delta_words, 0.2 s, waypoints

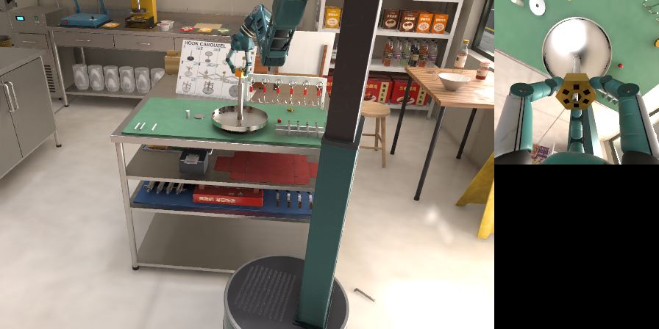R -6 487 1687, -1 100 -1, 100 1 -3, 49, tips 0 -33 152, 28 16 152, -30 17 152. Base. Camera 1558, 2 49 87, 100 -4 0

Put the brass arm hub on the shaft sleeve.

R left 3 down 2 away 2 tipaway 0 close 15t500527488i469484484m534485483 B500500500
